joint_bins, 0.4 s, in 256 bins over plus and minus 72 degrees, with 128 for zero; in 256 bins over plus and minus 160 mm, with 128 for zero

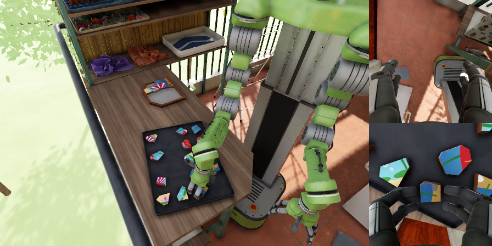R joints -19 0 47 59 131 134 -34, 508 -48 27, 0 0 -100, -100 -7 0, 48, tips 18 -32 131, 18 32 131, -18 32 131, -18 -32 131. L joints 16 -32 62 79 56 -143 129, 396 291 39, 0 0 -100, 0 -100 0, 126, tips 18 74 147, 18 -74 147, -18 -74 147, -18 74 147. Torso joints 682. Base. Camera 875 202 872, -51 -48 -72, -68 73 -1

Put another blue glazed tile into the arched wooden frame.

128 129 124 129 131 123 131 90 128 130 128 128 126 128 128 125 128 128 130 128 128 128 128 128 128 128 128 255 128 128 128 128 128 128 128 128 128 128 128 128 128 128 128 128
